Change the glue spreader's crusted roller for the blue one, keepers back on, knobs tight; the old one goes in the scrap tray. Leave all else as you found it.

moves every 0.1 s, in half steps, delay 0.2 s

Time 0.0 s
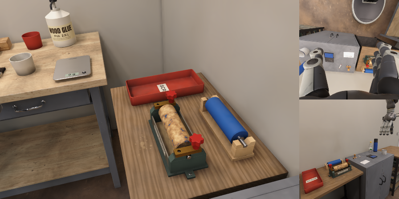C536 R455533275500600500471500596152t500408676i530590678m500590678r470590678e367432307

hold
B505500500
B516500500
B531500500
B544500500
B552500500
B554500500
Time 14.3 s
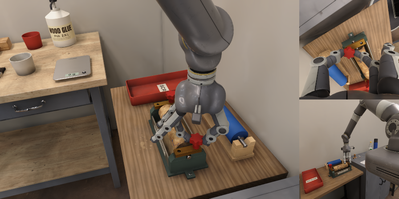C536 R524611359500600500405500530027t500474675i530605672m500524678r470605672e465468332

R500498500500552500500t500497499m500503499
R500500500500594500500t500494500i500505497m500507500r500505497
R500500500498612499500t500493500i500512491m500507500r500508495
R498500499498616499500t500493500i500510493m500504500r500513490e494490552
R498500499500616500500t500498500i500509493r500509493
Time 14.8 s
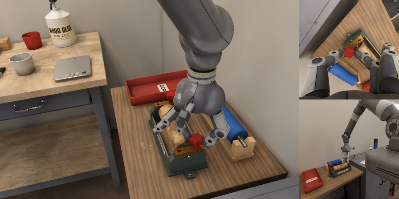C536 R524611359500600500430500572038t500468676i530608670m500530678r470608670e464466338

R500500500500616500500i500509492r500506495
R500500500500616500500i500506495r500505496
R500500500500616500500i500505496r500505496
R500500500498614499500i500505496
R500500500498614499500i500504496r500505496
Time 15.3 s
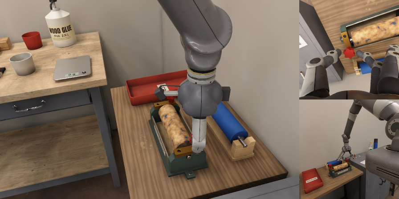C536 R524611359500600500535500594044t500465676i530619662m500532678r470615665e462465351

R500500500500616500500r500505496e491506552
R498500499500616500500i500503497r500505496
R500500500500614500500i500505496r500505495
R500500500500614500500r500504496
R500500500500614500500i500503497r500504496
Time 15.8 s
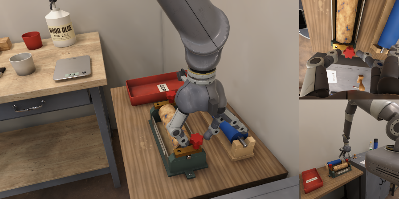C536 R524611359500600500600500509044t500465676i530621660m500532678r470621661e460467365

R500500500498614499500r500503497
R499500502498616499500
R497502501500616500500
R500500500500614500500r500503497
R501500498500614500500r500503497
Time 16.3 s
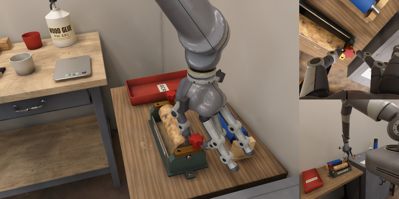C536 R524611359500600500552500414044t500465676i530625657m500532678r470619662e457471379

R500500500500616500500r500503497e488534558
R498502499498616499500r500503497
R500502500498614499500
R500500500500614500500
R500500500500612500500
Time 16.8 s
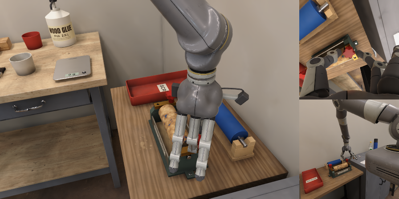C536 R524611359500600500445500416044t500465676i530625657m500532678r470616664e454481394

R500500500500610500500r500506495
R500502500500610500500
R500502500498608499500
R500500500497572501500r500505496
R500500500500526500500r500505496
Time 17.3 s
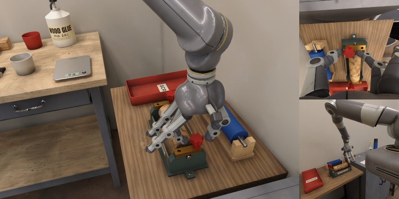C536 R524611359500600500400500509044t500465676i530625657m500532678r470618663e451493405

Rr500505496
R499500497r500504496
hold
Rr500503497
hold
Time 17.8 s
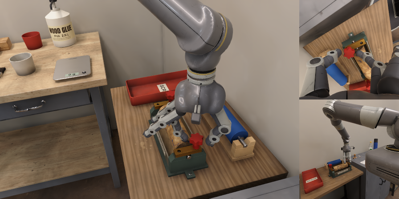C536 R524611359500600500405500530044t500465676i530625657m500532678r470622659e451494406

R500502500r500503497
Rr500504496
hold
hold
Rt500505500m500496500r500503497
hold
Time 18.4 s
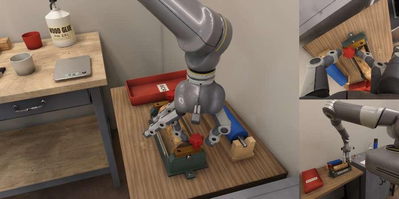C536 R524611359500600500405500530044t500465676i530625657m500532678r470621660e451494406

Rt500505500m500496500
Rt500505500m500496500r500504496
R500500500500498500500t500505500m500496500
R500500500500490500500t500505500m500496500
R498500499500452500500t500499500m500496500
R498500499500412500500t500504499i500499501m500494499
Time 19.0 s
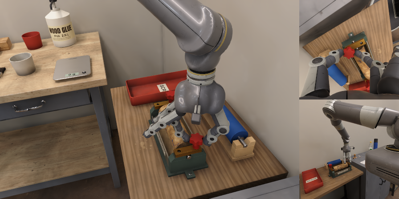C536 R524611359500600500404500528031t500472676i530625657m500526678r470620661e451494405

R498498499500392500500t500513496i500494505m500482494r500501499
R500498500500388500500t500522492i500493506m500471487r500498502
R500498500500388500500t500524490i500492506m500468485r500494504
R500498500500386500500t500524491i500492506m500467485r500493505
R500498500500384500500i500492506r500493505
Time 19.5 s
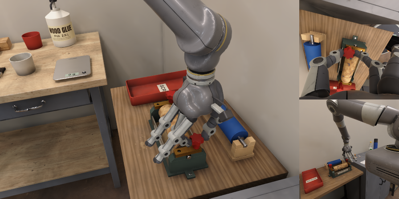C536 R524612359500600500417500444027t500473676i530619661m500524677r470617663e454482395

R497498501500384500500i500492505r500492505
R497498501500386500500i500492505r500492505e509470457
R498498499500386500500i500492505r500493504
R497498501500384500500i500492505r500493504
R498498499500384500500i500492505
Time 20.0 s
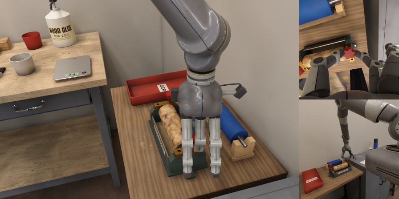C536 R524612359500600500514500401027t500474675i530607669m500524677r470606671e457473382

R498498499502384501500i500492504r500495502
R498498499499386502500
R498498499500386500500r500497501
R497498501500384500500i500498501r500496502
R498498499502384501500
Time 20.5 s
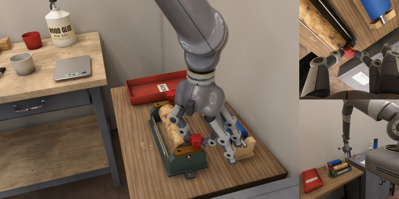C536 R524612359501600499595499470027t500474675i530597676m500524678r470598675e460467367

R498498499501384503500
R498498499500386500500
R497498501500386500500
R497498501500384500500
R498498499500384500500e504500461
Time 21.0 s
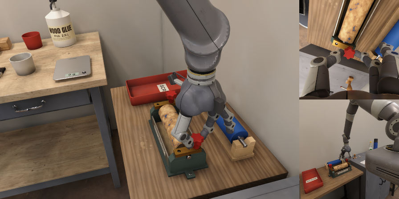C536 R524611359501600500569499573027t500474675i530595676m500524678r470594677e462465353

R498498499500386500500
R497498501499384502500
R497498501499384502500
R497498501500386500500
R497498501500386500500
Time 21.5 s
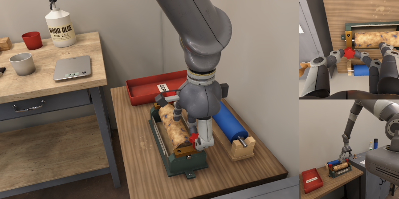C536 R524611359500600500464500593027t500474676i530595676m500524678r470594677e463466341

R498498499500388500500
R498498499500424500500
R498498499500470500500
hold
hold
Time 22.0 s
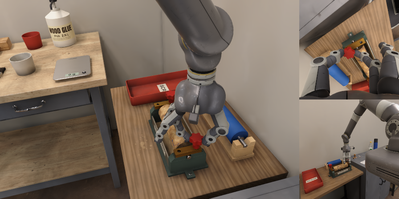C536 R524611359500600500405500530027t500474676i530595676m500524678r470594677e464468332

Rt500520493m500471488
R499498502500504500500t500508497m500487496
Rt500499500m500501500
R498498499500510500500t500498500m500502500
R498498499500552500500t500498500m500503500
R500500500500596500500t500497500m500503500
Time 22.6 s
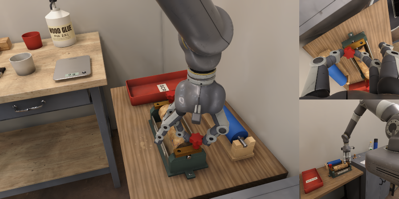C536 R524611359500600500405500531030t500472676i530595676m500525678r470594677e464468333

R499500502500614500500t500494500i500512494m500506500r500513493
R500500500500616500500t500493500i500518490r500519490
R500500500500616500500t500494500i500518489r500523485e495492550
R500498500500616500500t500498500i500515490
R500498500500616500500t500501500i500513490m500501500r500506495
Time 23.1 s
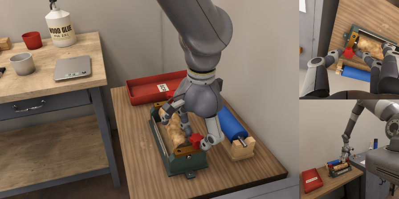C536 R524611359500600501469499595043t500465676i530608670m500531678r470610669e463466343

R498500499500616500500r500505496
R498500499500614500500i500505495
R500500500499614502500r500505495
R500500500499616502500i500502498r500505496
R500500500500616500500r500505496
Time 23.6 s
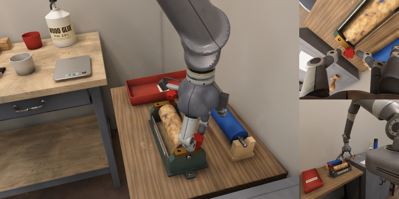C536 R524611359500600501572499569044t500465676i530623658m500532678r470617663e461465356

R500498500500614500500e490508554
R500500500500614500500r500505496
R499500502500614500500
R500500500500616500500
R500500500500616500500
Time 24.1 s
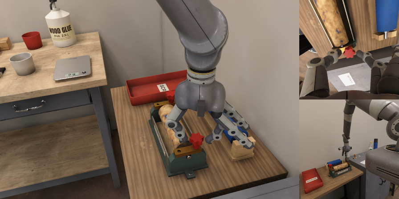C536 R524611359500600500594500465044t500465676i530625657m500532678r470623659e459468370

R500500500500614500500r500501499
R500500500500614500500
R498500499499616502500
R500500500499616502500
R500500500498614499500
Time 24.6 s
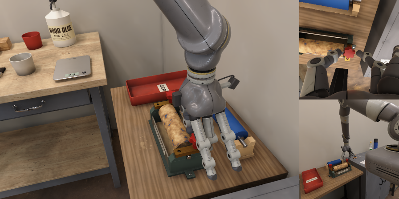C536 R524611359500600500509500400044t500465676i530625657m500532678r470625657e456474385

R500500500498614499500
R500500500500614500500e489546551
R500500500500612500500
R500502500500610500500
R500500500500610500500
